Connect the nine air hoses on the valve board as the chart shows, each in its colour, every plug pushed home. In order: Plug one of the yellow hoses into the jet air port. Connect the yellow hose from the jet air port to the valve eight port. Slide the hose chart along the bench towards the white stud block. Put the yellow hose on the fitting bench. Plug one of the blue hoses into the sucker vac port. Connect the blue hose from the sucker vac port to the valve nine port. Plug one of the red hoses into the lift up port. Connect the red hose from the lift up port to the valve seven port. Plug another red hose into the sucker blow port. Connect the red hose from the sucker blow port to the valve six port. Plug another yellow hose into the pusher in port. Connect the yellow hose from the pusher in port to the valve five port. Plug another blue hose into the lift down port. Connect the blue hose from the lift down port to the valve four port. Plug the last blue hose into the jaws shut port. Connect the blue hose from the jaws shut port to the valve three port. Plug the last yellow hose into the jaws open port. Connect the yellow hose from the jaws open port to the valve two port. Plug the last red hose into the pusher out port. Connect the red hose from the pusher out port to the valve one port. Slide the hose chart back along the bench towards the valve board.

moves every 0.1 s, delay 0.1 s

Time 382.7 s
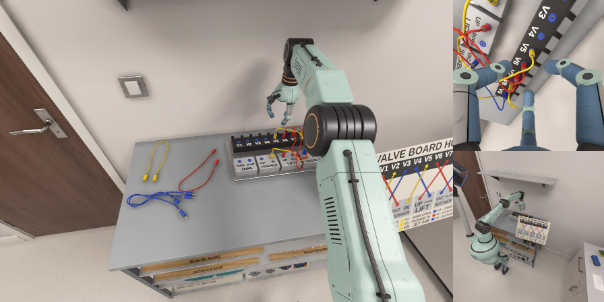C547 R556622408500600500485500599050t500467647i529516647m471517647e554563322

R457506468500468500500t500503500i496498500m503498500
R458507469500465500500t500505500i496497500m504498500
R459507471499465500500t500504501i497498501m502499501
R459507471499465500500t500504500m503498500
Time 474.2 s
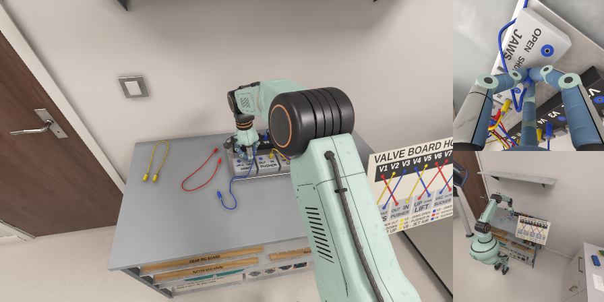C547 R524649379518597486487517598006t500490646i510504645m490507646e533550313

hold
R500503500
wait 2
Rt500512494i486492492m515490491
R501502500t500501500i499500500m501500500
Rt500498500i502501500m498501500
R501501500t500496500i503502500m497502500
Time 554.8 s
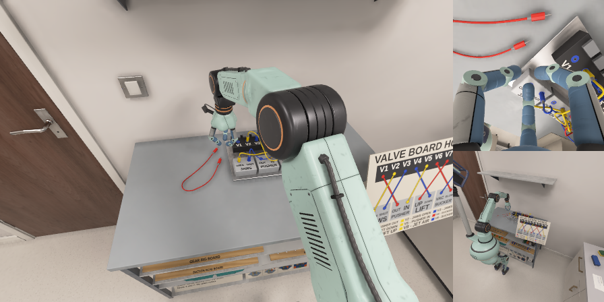C547 R498637386501600500595499532020t500480645i515509644m485509644e527547309

R494535496500535501500t500496502i506503503m494503503
R495532496500533501500
R497520497500521500500t500497502
R499507499
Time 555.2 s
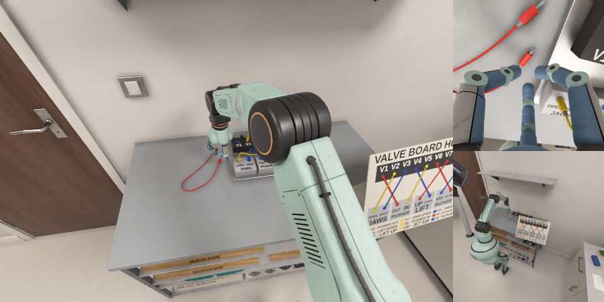C547 R495652384500600500598500481024t500479646i517510646m483509646e525552311

hold
hold
R500509502t500501500m501500500
R500519503t500505498i495497498m505497498
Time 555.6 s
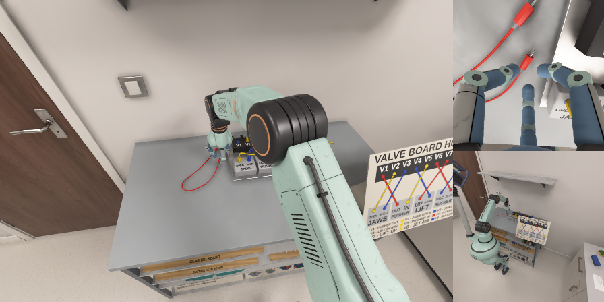C547 R495654384500600500597500475028t500478647i519511646m481511646e524553311

R501521503500500501500t500501500i500501500m501500500
R501517501t500505498i495497498m505497498
R500511500t500499501i501501501m498501501
R500506499
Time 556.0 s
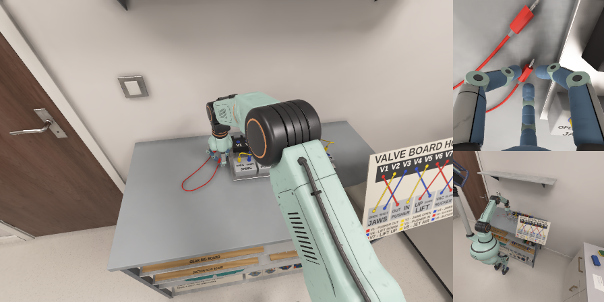C547 R495661385500600500597500475023t500481646i517510645m484509646e524557314

hold
Rt500497501
Ri502501501
Rt500497501m497502502
Rt500503501i498499501m502499501
hold
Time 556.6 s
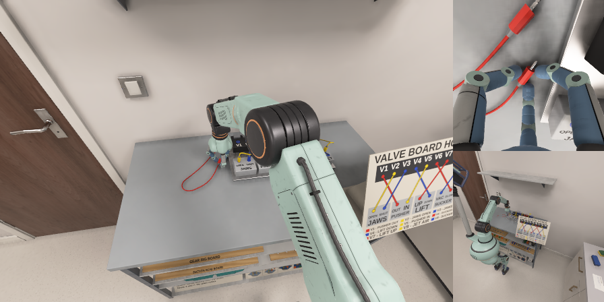C547 R495662385499600500597501475022t500481646i517510646m484509646e524557314

Rt500504501i497498501m503498501
Rt500506500i496497500m504498500
Rt500502500i499499500m501500500
Rt500507496i492495495m508495495
Rt500513493i485490491m515491491
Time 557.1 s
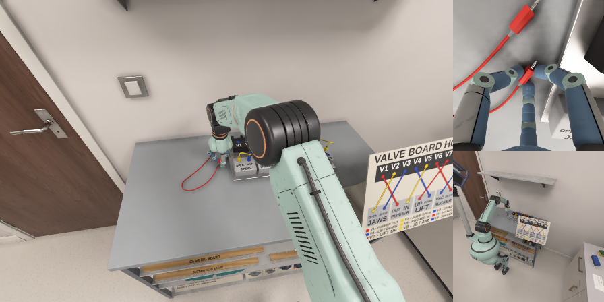C547 R495662385499600500597501475018t500484648i515509647m486509647e524557314

Rt500517490i480488486m519488487
Ri482487488m513490491
Ri488490492m512490492
Rt500516492m511490492
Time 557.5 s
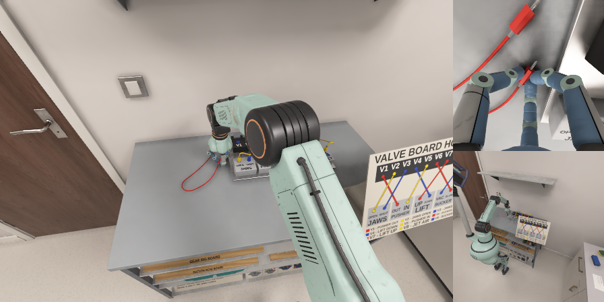C547 R495662385499600500597501475007t500485646i506508643m494507643e524557314

hold
hold
R500495500
R499487499500498499500
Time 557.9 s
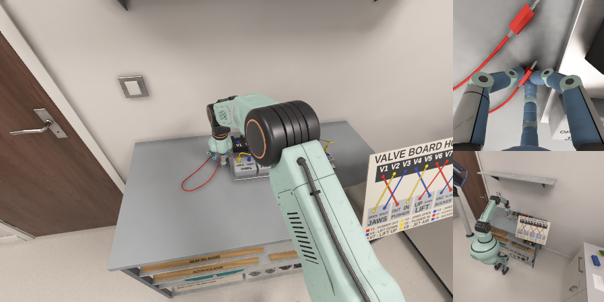C547 R495662385499600500597501475006t500485646i506507643m494507643e524557314

R494471492500491500500
R489458483500484500500
R486453478500480500500
R486453477500479499500
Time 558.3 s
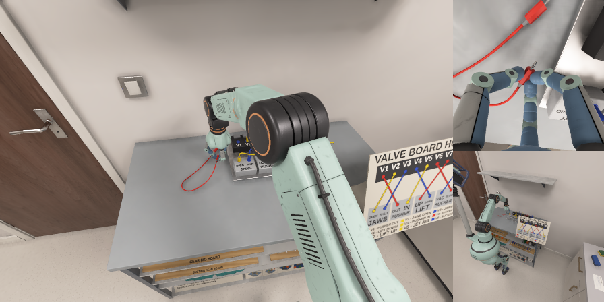C547 R492651381499600500599501487007t500485646i506507643m494507643e524550309

R487453477500479499500
R488454477499480500500
R489454476499480500500
R490454475500480500500
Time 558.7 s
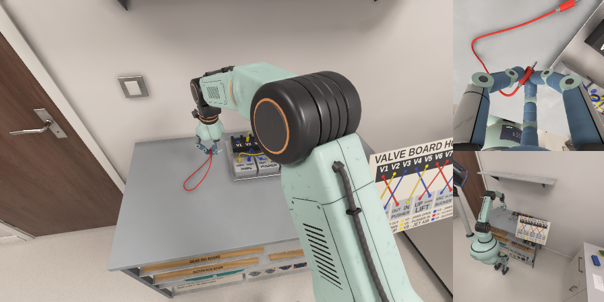C547 R487631371500600501598500518007t500485646i506507643m494507643e524537299

R491454474502480501500
R492454473505480502500
R492455473508480503500
R492454473510480504500
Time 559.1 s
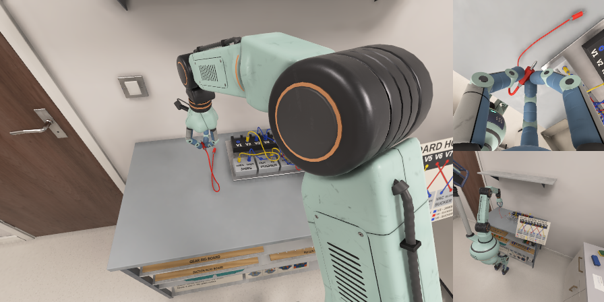C547 R483611360498600505588500547007t500485646i506507643m494507643e528525286

R493455473510480504500
R492455473508480502500
R492454473503480499500
R492455474498480496500
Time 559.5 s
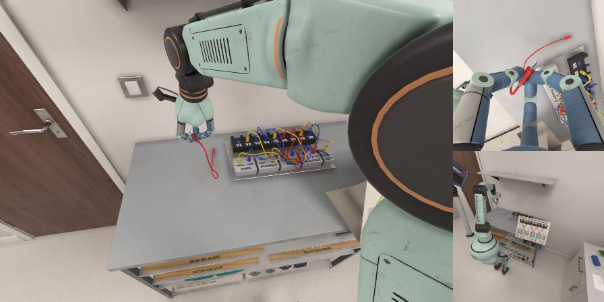C547 R479591349489598518570495571007t500485646i506507643m494507643e536514269

R491455475494480493500
R492456475492480492500
R496457473491480492500
R502459470491480492500
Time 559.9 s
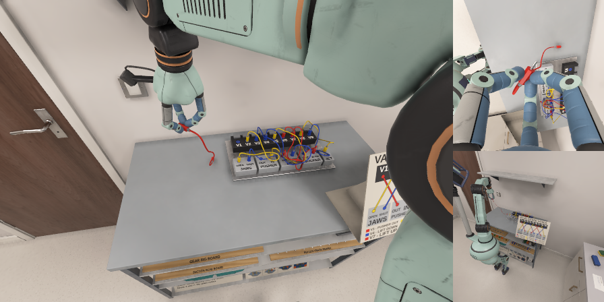C547 R475571338493599509545495589006t500485646i506507643m494507643e536512265

R513466466494480495500
R524474465497480498500
R536485468499480499500
R545495475499480499500
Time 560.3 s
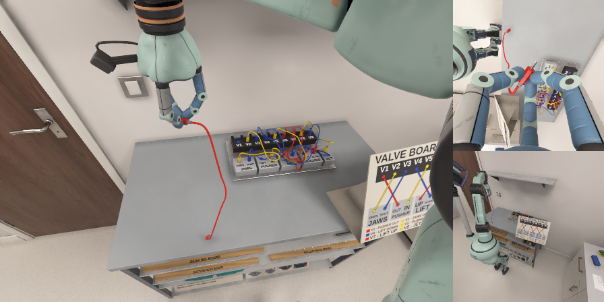C547 R481556323499600501516499599006t500485646i506507643m494507643e540510260

R549502487499481499500
R552505497500484499500
R552507506500491499500
R551508512
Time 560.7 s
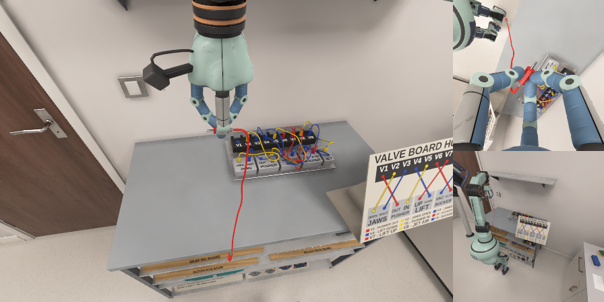C547 R501556316499600501488499599007t500485646i506507643m494507643e552507246

R550509517
R549509520
R549509521
R548513521
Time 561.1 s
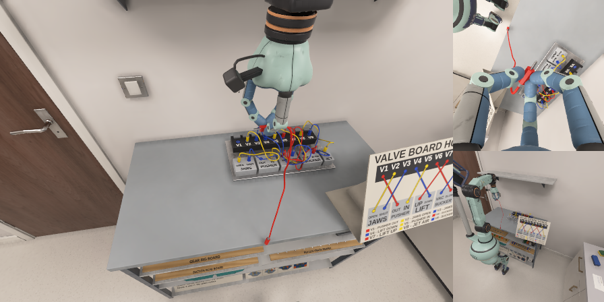C547 R522559322499600500485500599007t500485646i506507643m494507643e554506241

R540527520
R529541519501501498500
R525548518502501498500
R524550518
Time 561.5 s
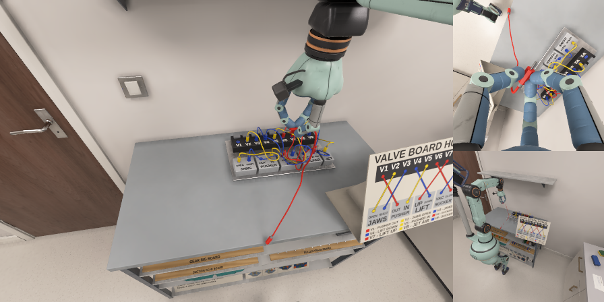C547 R539570330499600500485500599007t500485646i506507643m494507643e552506244

R523550518502501499500
R521551518502501499500
R517552517502500499500
R513554516502500499500
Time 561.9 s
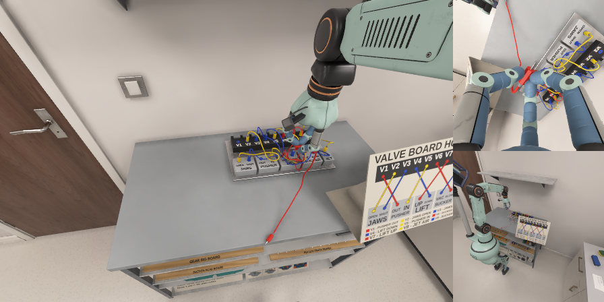C547 R549591337500600502486498599007t500485646i506507643m494507643e551507251

R509556516502501499500
R504556515502501500500
R498555515502500500500
R492553515502500500500
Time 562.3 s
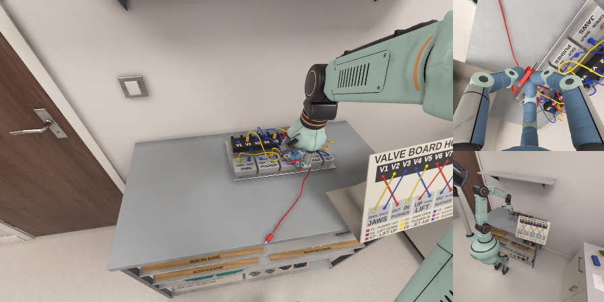C547 R553615344500600504486496599007t500485646i506507643m494507643e551511264

R479547517502500500500
R467538520502500500500
R456525520502500500500
R450514519502500501500
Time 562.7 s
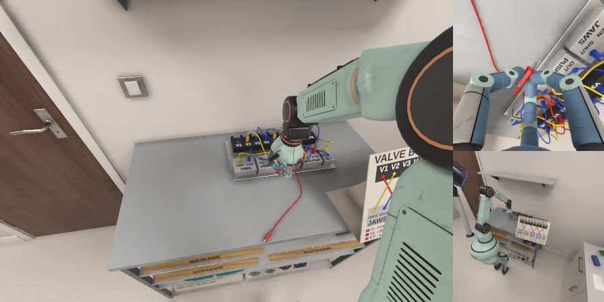C547 R544634351501600506485494599007t500485646i506507643m494507643e549517279

R448511520502500501500
R450515522502500501500
R461526524502500501500
R474534523
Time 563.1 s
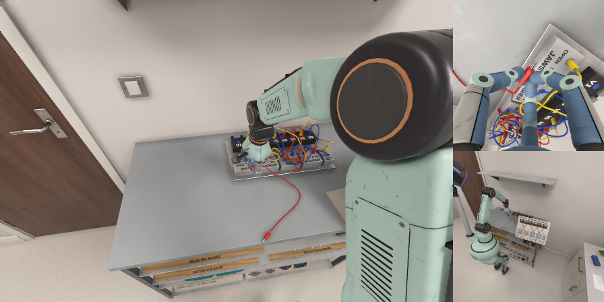C547 R523640360501600508484492598007t500485646i506507643m494507643e540524289

R487525515501500501500
R496510506
R500501500501500501500
hold
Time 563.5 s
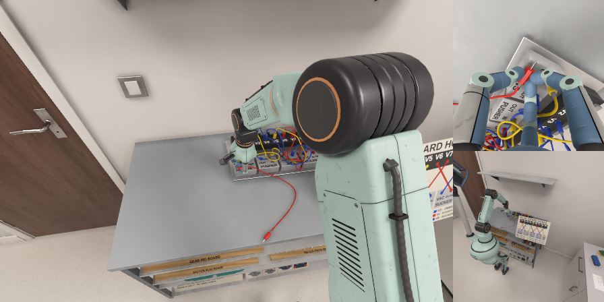C547 R516650366500600509484491598007t500485646i506507643m494507643e536531297

hold
R500503501500500501500
R501504501t500511494i494493495m506493495
R501502500501500501500t500503498i503498500m497498500
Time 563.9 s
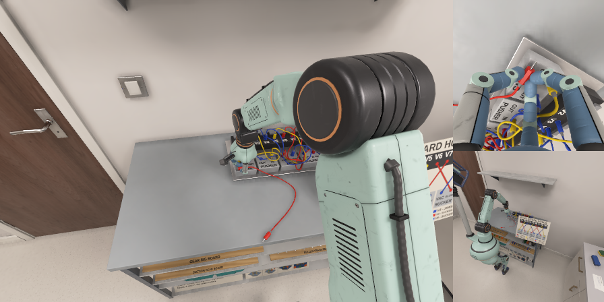C547 R516650367499600510484490598007t500485646i506507643m494507643e536531297

R500501499502500502500t500496500i509502503m490502503
R501501498506499509500i511502504m489502504
R502501497511497516500t500496501i512502504m489502504
R504500498513497518500i509501503
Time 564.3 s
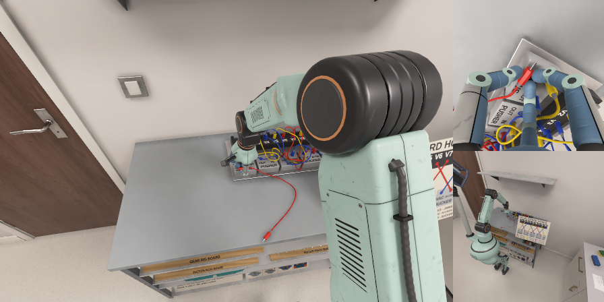C547 R516651366492599514484485598016t500482646i512509645m488509645e538529296

R505500499511497515500t500499500i503500500
R504501499509496513500i499500500
R503502499508496513500t500501500m497501501
R503502498508495515500
